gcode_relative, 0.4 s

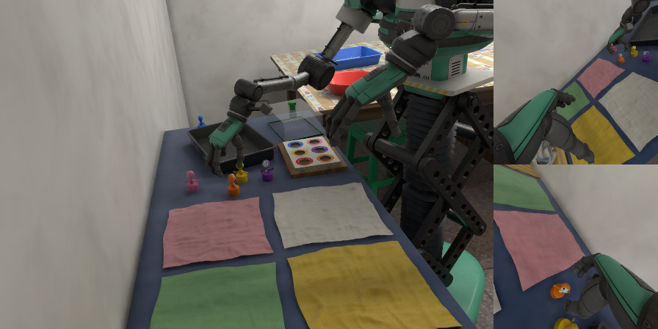R 611 -116 86, 0 -1 -100, 99 16 0, 54, tips 15 13 124, 24 82 125, 6 81 125, -10 40 66, -22 39 60. L 481 296 285, 0 -1 -100, -87 49 0, 96, tips 15 12 123, 21 -106 124, 4 -106 125, -13 -107 122, -28 -104 102. Base. Camera 968 875 608, -34 -83 -44, -89 43 -11

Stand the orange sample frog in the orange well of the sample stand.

T1 G91 G1 X-1.1 Y2.0 Z-32.0 A0.5 B-0.1 C0.0 S54.1
